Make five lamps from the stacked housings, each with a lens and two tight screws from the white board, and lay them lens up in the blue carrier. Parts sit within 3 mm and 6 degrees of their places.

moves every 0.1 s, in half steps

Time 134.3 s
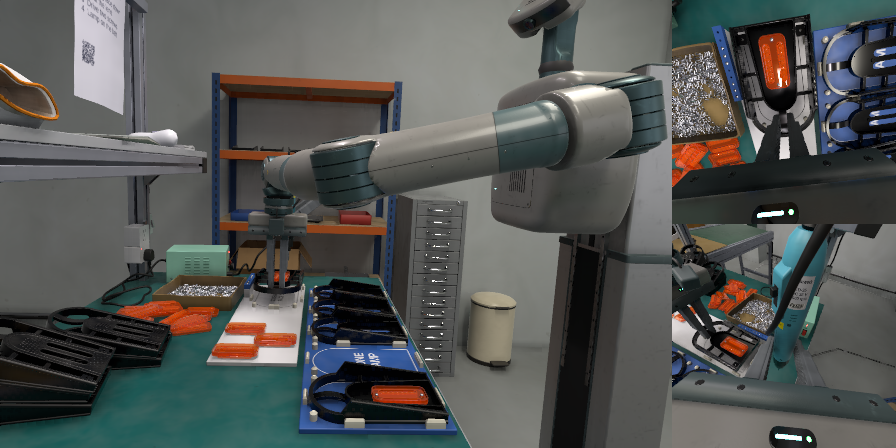C507 R463534545425559468461501592036e564482633 L467564483499600500600501502013e505495407

L549462403501562498500e512478393
L558488383501574498500e520486379
Re495496497 L562496376501578498500
L563498374499580498500
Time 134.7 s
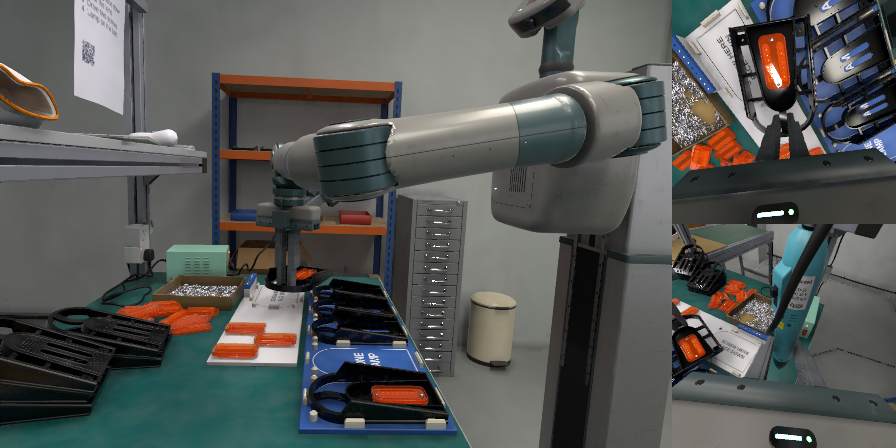C507 R463534544425559468461501592036e564482633 L475559466499600500593501462013e508491386

L563498374499580498500
L563500374499580498500
L563500374501580498500
L561500374501580498500
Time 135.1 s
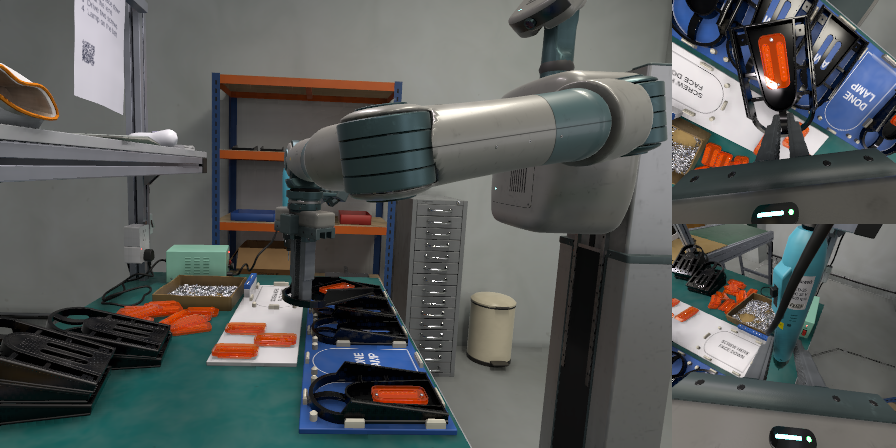C507 R463534545425559468461501592036e564481634 L485559444499600500565500424013e516489365

L563500374501580498500
L562500376498580499500
L558504383498576499500
L545518411500556500500
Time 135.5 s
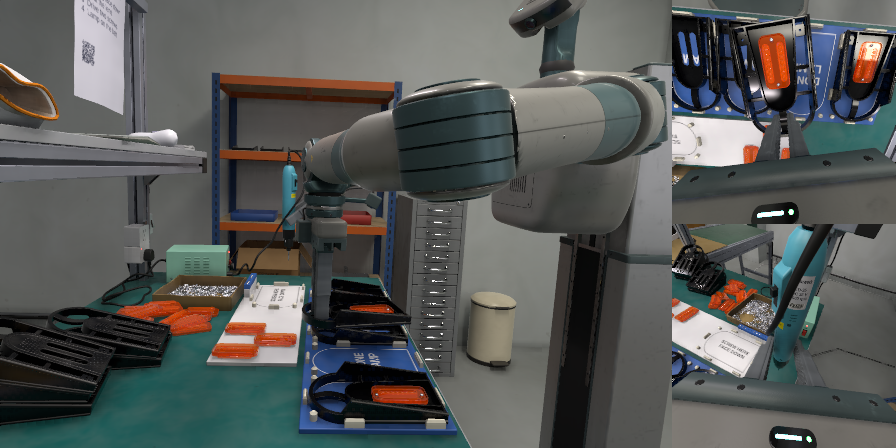C507 R463534544425559468461501592036e564481634 L496560423499600500522500402013e530487345

L530532444501536498500
L516530473
hold
L503504497
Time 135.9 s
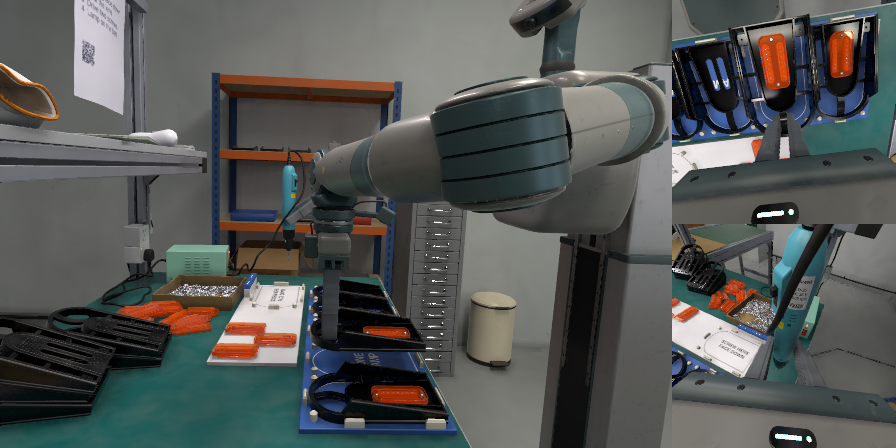C507 R463534544425559468461501592036e564481634 L499564416500600500506500400013e536489339

hold
hold
L504512499
L505528497e496506507
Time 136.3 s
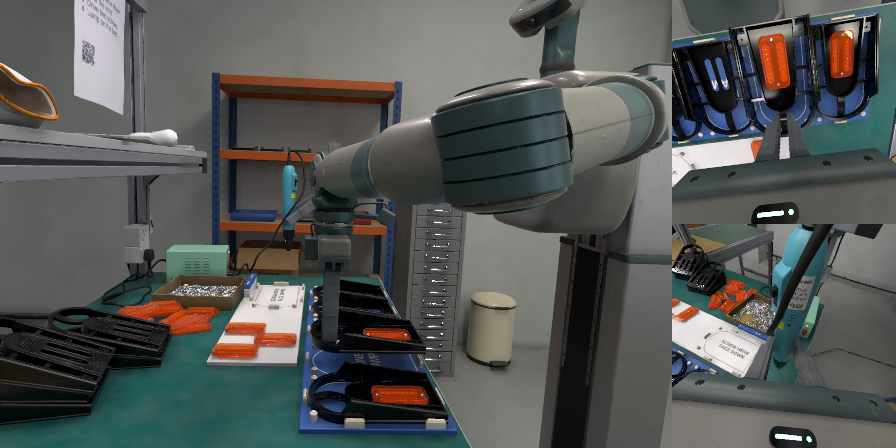C507 R463534544425559468461501592036e564481634 L499566415500600500506500400013e536489339

L505540497e498514506
L502540499
L502536499500502500500
L502528499
